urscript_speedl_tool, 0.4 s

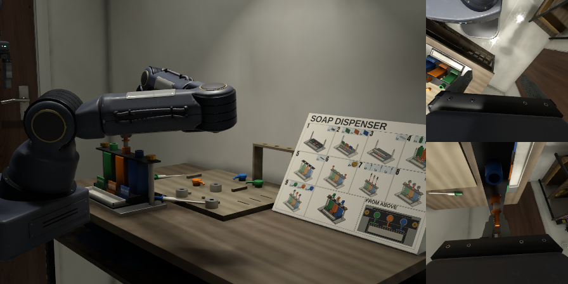R -254 210 1449, -48 71 52, -74 0 -67, 11. L -641 68 1444, 0 100 0, -93 0 37, 110. Base. Camera 1192, 0 16 99, 100 0 0

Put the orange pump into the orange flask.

speedl(in_tool([0.027, 0.001, 0.027, 0.00, 0.00, 0.00]), a=5) # right
rq_move(238) # right
speedl(in_tool([0.000, 0.000, 0.000, 0.00, 0.00, 0.00]), a=5) # left
rq_move(0) # left
set_base([0.000, 0.000, 0.000])
